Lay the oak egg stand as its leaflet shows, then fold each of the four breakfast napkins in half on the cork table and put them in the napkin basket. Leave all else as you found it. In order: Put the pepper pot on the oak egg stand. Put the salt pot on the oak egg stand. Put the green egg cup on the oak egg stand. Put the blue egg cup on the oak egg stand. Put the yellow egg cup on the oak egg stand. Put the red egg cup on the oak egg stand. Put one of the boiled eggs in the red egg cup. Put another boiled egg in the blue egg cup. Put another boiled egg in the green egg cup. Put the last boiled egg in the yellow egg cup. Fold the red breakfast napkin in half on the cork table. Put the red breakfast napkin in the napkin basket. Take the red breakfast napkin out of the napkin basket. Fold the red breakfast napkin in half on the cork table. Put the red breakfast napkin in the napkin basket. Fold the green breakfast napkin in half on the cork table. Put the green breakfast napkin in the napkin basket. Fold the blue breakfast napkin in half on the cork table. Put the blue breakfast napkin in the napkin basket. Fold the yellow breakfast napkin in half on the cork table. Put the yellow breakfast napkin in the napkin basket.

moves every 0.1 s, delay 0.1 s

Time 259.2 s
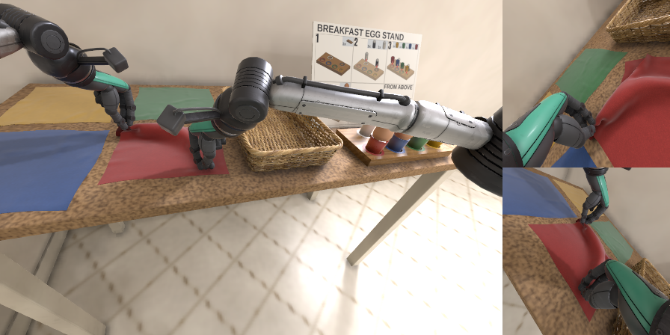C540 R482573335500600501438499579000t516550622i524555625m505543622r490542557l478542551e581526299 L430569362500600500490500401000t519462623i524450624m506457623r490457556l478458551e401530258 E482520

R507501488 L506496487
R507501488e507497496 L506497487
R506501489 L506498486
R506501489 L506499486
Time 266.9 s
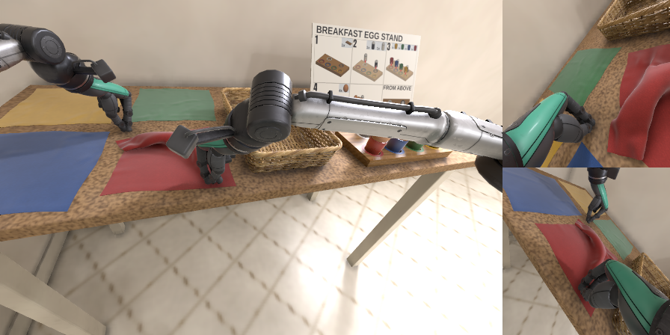C540 R486573326500600501438499579000t516550622i524555626m505542621r489543556l478542551e587526296 L425574368500600500474500404000t514455623i524451625m506449624r490457556l478458551e406534262 E482520

L500500500500500500500
Li498506498
L500500500
hold
L500498500
L500495499500498500500t501496499i499503499m500501499r500499498l500499498
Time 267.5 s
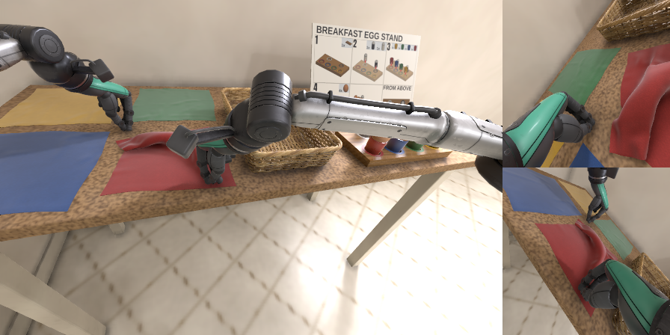C540 R486573326500600501438499579000t516550622i524555626m505542621r489543556l478542551e587526296 L425574368500600500473500404000t514455623i524450625m506449624r490457556l478458551e406534262 E482520

L501490497500497500500t501499500i499502499m501500500r501500500l501500500
L502486496500496500500i500501499m500499500r500501502l501501502
L504486493500494500500r500501504l501502503
L506489489500492500500t500498499r500501503l500501503
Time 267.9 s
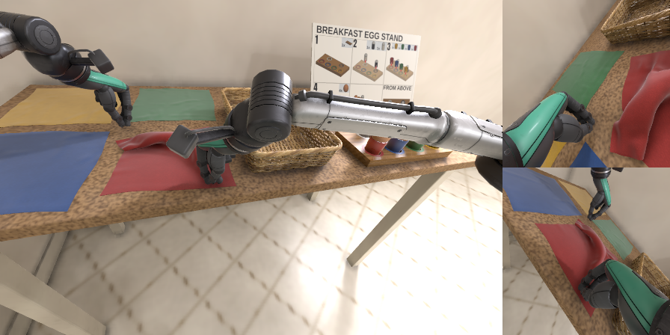C540 R487573326500600501438499579000t516551622i524555625m505542621r489543556l478542551e587526296 L426570367500600500478500403000t514456624i524449625m506447625r490458557l479458552e405532261 E482520

L506492486500490500500m500501500r500501502l500501502
L507496484500488500500t500499499e486491488
L508499483500486500500r500500501
L508499483500486500500
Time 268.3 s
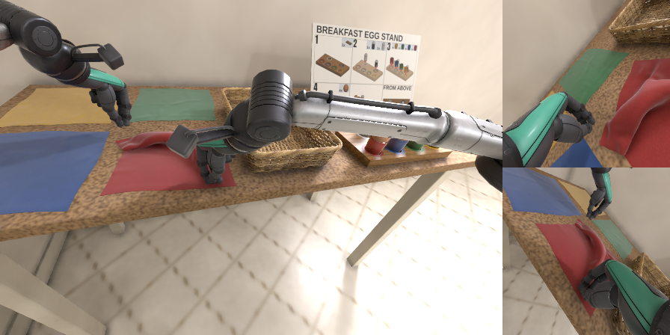C540 R487573326500600501438499579000t516551622i524555625m505542621r489543556l478542551e587526296 L428567362500600500491500400000t514456623i524449625m506447625r490459560l478460554e399529257 E482520

L507502485499488499500
L506508487499491499500
L505513490499495500500
L502514495
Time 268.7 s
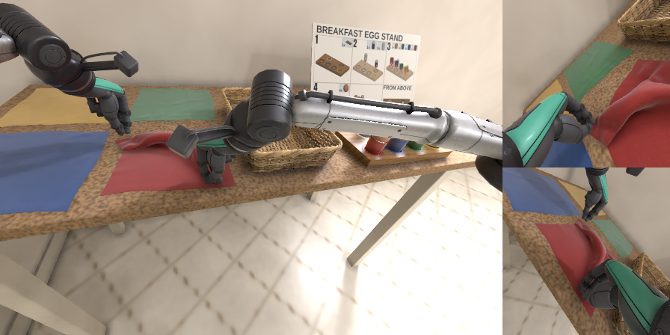C540 R487573326500600501438499579000t516551622i524555625m505542621r489543556l478542551e587526296 L431569354500600500510500401000t514456623i524449625m506447625r490458560l478460554e396528253 E482520

L501512498
L501510499
L500507500t501493498i498506499m500504498
L500503500t502488496i497509498m500506497r500500499l501500499
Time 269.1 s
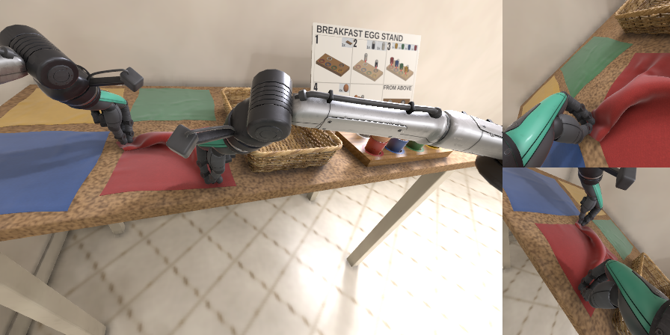C540 R487573326500600501438499579000t516551622i524555625m505542621r489543556l478542551e587526296 L432574353500600500511500401000t514456623i524449625m506447625r490458560l478460554e395530253 E482520

Lr500499498l500499498
Lr500499497
Ll500499498
L499502500r499499498
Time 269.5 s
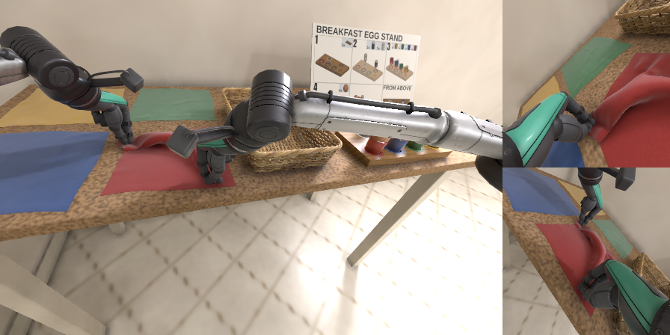C540 R486573326500600501438499579000t516551622i524555625m505542621r489543556l478542551e587526296 L432574354500600500511500401000t514455623i524451625m506448625r490458558l478459553e395530253 E482520

L498502502500502500500
L497502504500504500500
L496502507500505500500r500500499
L495502509500506500500
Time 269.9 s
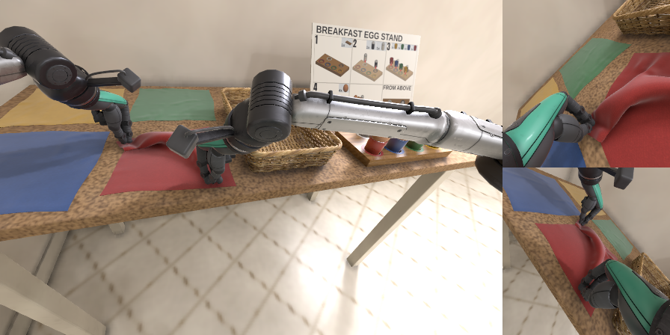C540 R486573326500600501438499579000t516551622i524555626m505542621r489543556l478542551e587526297 L431574354500600501508500400000t514455623i523451625m506448624r489457557l478459551e395530253 E482520

L495502510500506501500
L494502510500507501500
L494502510500507500500
L494502511500507500500
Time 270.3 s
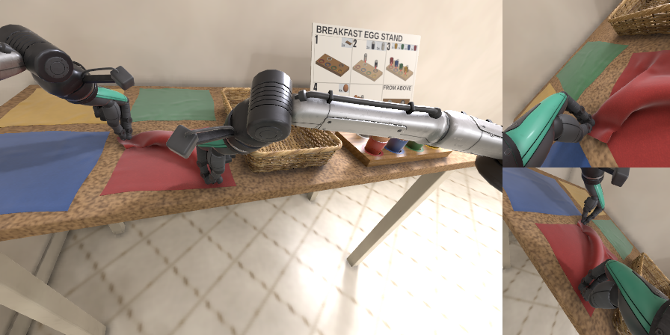C540 R486573326500600501438499579000t516551622i524555626m505542621r489543556l478542551e587526296 L429574359500600500497500400000t514455623i523452625m506448624r490457556l478459551e397531255 E482520

L494502511500508500500e507500506
L495502511500508500500
L494502511500508500500
L495502510500507500500
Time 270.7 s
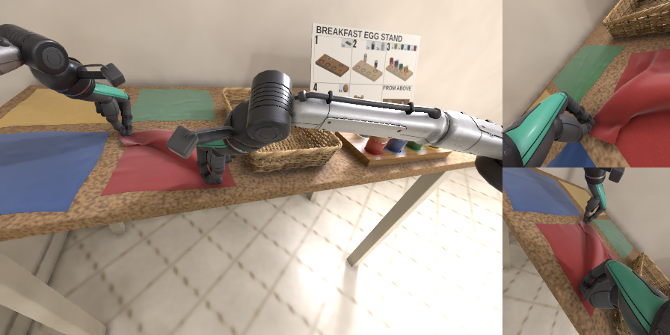C540 R486573326500600501438499579000t516551622i524555626m505542621r489543556l478542551e587526297 L427574363500600500486500401000t514455623i523452625m506448624r490457556l478459551e400532258 E482520

L495502509500506500500
L497502507501505500500
L497502506501504501500
hold
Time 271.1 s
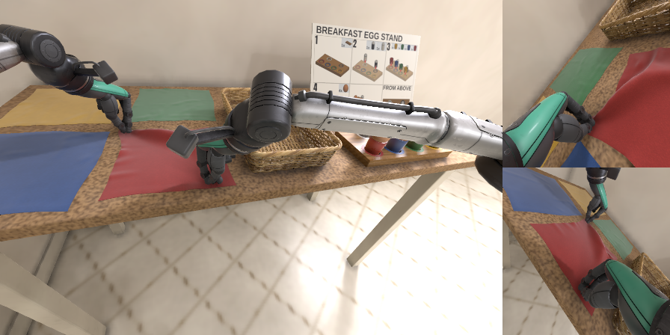C540 R486573326500600501438499579000t516551622i524555625m505542621r489543556l478542551e587526297 L426574366500600500478500403000t514455623i523452625m506448624r490457556l478459551e403533260 E482520

L499502502500501500500
hold
hold
R499495501
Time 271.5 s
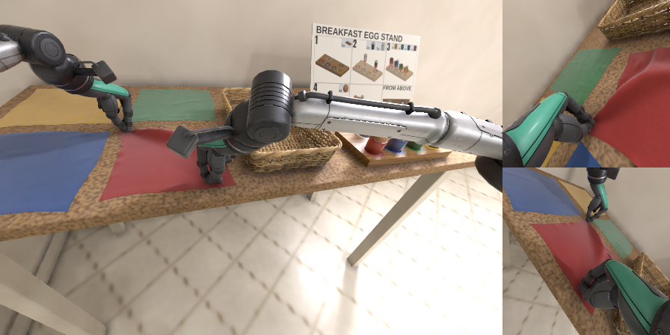C540 R486573326500600501438499579000t516551622i524555625m505542621r489543556l478542551e587526297 L426574367500600500476500403000t514455623i523452625m506448624r490457556l478459551e404533261 E482520

R498489503
R497483507
R496481511
R493483519500499498500
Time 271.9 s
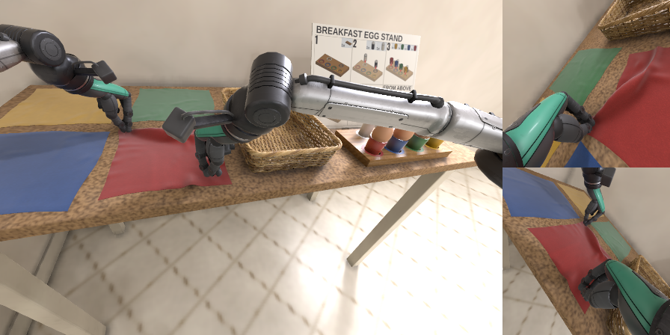C540 R486568328500600500438500579000t516551622i524555625m505542621r489543556l478542551e586525297 L426574367500600500476500403000t514455623i523452625m506448624r490457556l478459551e404533261 E482520

R490487526501498496500t501514493i497488495m500499498r500501499l500500499e481490507
R489493530501498495500t500505497i499493498m500502501r500501498l500501498e477491508
R489496531501498495500t499497500i500497499m501506503e476495508
R490498532502498495500t498495501i500498500r500500501l501499500e477497507
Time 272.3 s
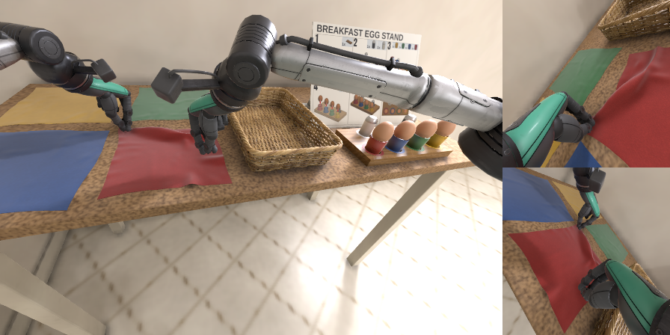C540 R482563339506600501436503577000t517550622i525556626m505542621r490544555l477543550e579521299 L426574367500600500476500403000t514455623i523452625m506448624r490457556l478459551e404533261 E482520

R490498531502498495500m500506503r500499503l501498503
R489498531502498495500t498498500r500498504l501498504
R489498531502498495500t498498500r500498503
R489498531502498495500r500499502l501499502
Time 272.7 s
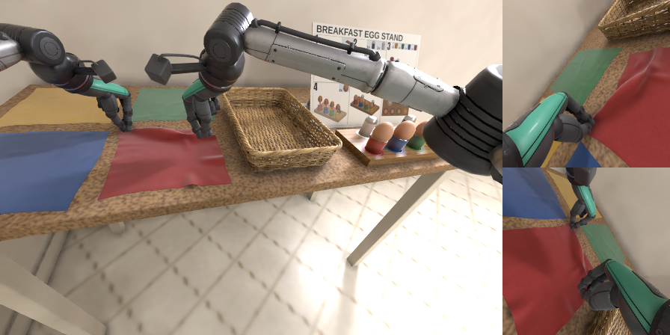C540 R478562353514599503434507575000t517548622i525555626m505545622r490542558l478541553e568520303 L426574367500600500476500403000t514455623i523452625m506448624r490457556l478459551e404533261 E482520

R489498531502498495500r500500502
R489498532502497494500
R490500531503497494500r500500501e467499500
R492509527502498496500m500505503l500500501e472502499
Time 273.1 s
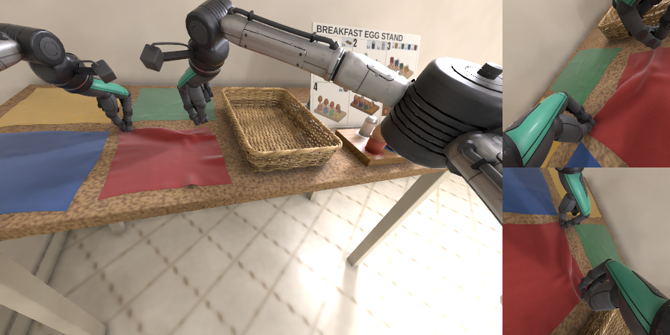C540 R474561366523597505432512573000t517548622i525555626m505545622r490542560l479540554e554521304 L426574367500600500476500403000t514455623i523452625m506448624r490457556l478459551e404533261 E482520

R494517523
R497522516t499498500i499498499
R500522509
R501518504
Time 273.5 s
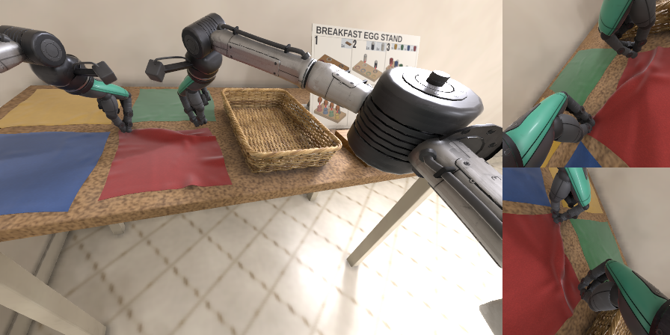C540 R472569375525597507432513572000t517547621i525555626m505545623r490541560l478540555e544524304 L426574367500600500476500403000t514455623i523452625m506448624r490457556l478459551e404533261 E482520

R500513503
R500507502m499505503
Rm500503503
R501503500t500507498i499495498m500499500
Rt501517493i497490496m500494496r500500499l501500499
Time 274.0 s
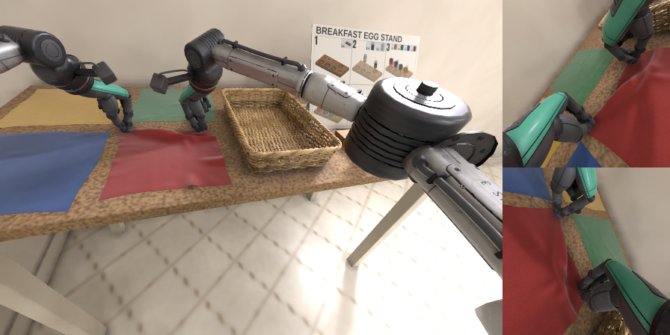C540 R472573376524597507432512572000t516546621i524554625m505546624r490541560l478540555e544526305 L426574367500600500476500403000t514455623i523452625m506448624r490457556l478459551e404533261 E482520

Rt502520491i497488495m499493495r500501497l501501498
R502503501t502519491
R503502503r500501497l500501498
R504503504m498495497l500501498
